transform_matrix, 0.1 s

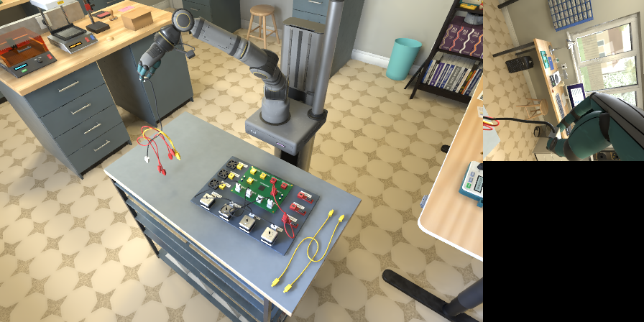R 555 -189 1265, 21 -48 -85, 98 9 18, 6, tips 13 26 104, 13 50 105, 5 38 53. Base. Camera 1007 602 1758, -51 -45 -73, -62 78 -5
matrix: 0.010 0.979 0.205 0.555 0.873 0.092 -0.478 -0.189 -0.487 0.184 -0.854 1.265; gripper: 0.006; thumb: 0.013 0.026 0.104; index: 0.013 0.050 0.105; middle: 0.005 0.038 0.053
base: 0.000 0.000 0.000

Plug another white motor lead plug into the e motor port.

matrix: 0.010 0.979 0.205 0.555 0.874 0.091 -0.478 -0.189 -0.486 0.184 -0.854 1.265; gripper: 0.000; thumb: 0.015 0.046 0.096; index: 0.017 0.030 0.097; middle: 0.005 0.038 0.052
